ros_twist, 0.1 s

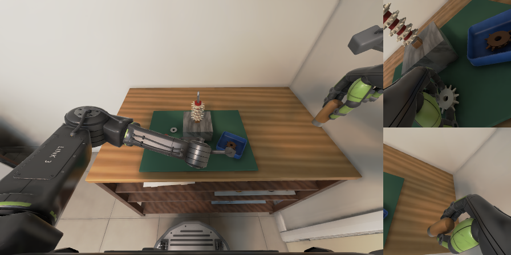R 370 -360 1110, 0 1 -100, 91 -41 0, 20, tips 16 28 124, 24 65 125, 7 60 124, -10 43 56, -22 42 51. L 410 -30 809, 0 0 -100, -100 -3 0, 24, tips 16 -20 107, 16 -74 107, 6 -44 69, -10 -40 61, -21 -40 55. Base. Head 0 49. Camera 100 -3 1349, 66 0 -75, 0 -100 0

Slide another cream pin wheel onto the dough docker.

right_twist: {linear: {x: 0.000, y: 0.000, z: 0.000}, angular: {x: 0.00, y: 0.00, z: 0.00}}
right_gripper: {position: 0.004}
right_thumb: {thumb_x: 0.000, thumb_y: 0.000, thumb_z: 0.000}
right_index: {index_x: 0.000, index_y: 0.000, index_z: 0.000}
right_middle: {middle_x: 0.000, middle_y: 0.000, middle_z: 0.000}
right_ring: {ring_x: 0.000, ring_y: 0.000, ring_z: 0.000}
right_little: {little_x: 0.000, little_y: 0.000, little_z: 0.000}
left_twist: {linear: {x: 0.003, y: 0.000, z: 0.101}, angular: {x: 0.00, y: 0.00, z: 0.00}}
left_gripper: {position: 0.009}
left_thumb: {thumb_x: 0.000, thumb_y: 0.000, thumb_z: 0.000}
left_index: {index_x: 0.000, index_y: 0.000, index_z: 0.000}
left_middle: {middle_x: 0.000, middle_y: 0.000, middle_z: 0.000}
left_ring: {ring_x: 0.000, ring_y: 0.000, ring_z: 0.000}
left_little: {little_x: 0.000, little_y: 0.000, little_z: 0.000}
cmd_vel: {linear: {x: 0.000, y: 0.000}, angular: {z: 0.00}}
head: {pan: 0.00, tilt: 0.00}
